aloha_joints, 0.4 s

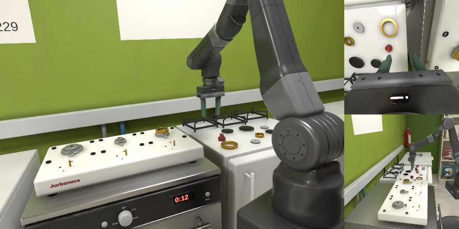R joints 10 31 85 0 63 4, 523 -150 990, 1 0 -100, 25 97 1, 56. Torso joints 444. Base. Camera -159 528 1215, 80 -56 -23, -58 -81 -7
[0.182, 0.540, 1.490, 0.006, 1.098, 0.071, 0.51, 0.444, 0.000, 0.000, 0.000]

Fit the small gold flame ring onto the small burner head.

[0.416, 0.593, 1.508, 0.001, 1.033, -0.161, 0.51, 0.444, 0.000, 0.000, 0.000]
